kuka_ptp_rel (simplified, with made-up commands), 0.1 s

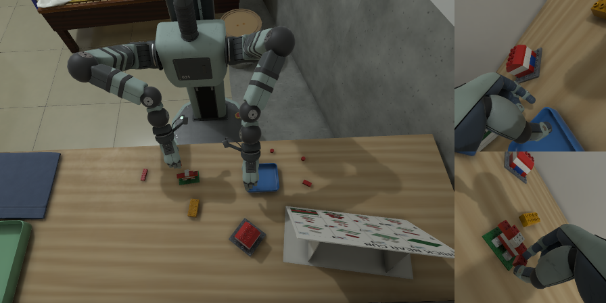R joints 133 24 62 116 55 7 -13, 499 -58 68, 4 1 -100, 97 25 4, 4, tips 13 28 104, 13 52 106, 6 37 56, -9 35 50. L joints 144 20 25 104 29 -1 -14, 581 195 62, 5 0 -100, -100 0 -5, 21, tips 12 -15 104, 13 -62 105, 5 -36 62, -8 -34 55. Torso joints 535. Base. Camera 911 158 1037, -42 -3 -91, 2 100 -4

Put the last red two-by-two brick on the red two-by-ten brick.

R: PTP_REL {A1 -0.53, A2 -2.04, A3 -0.23, A4 -2.89, A5 0.60, A6 -0.47, A7 1.18}
R: GRIP(0.0)
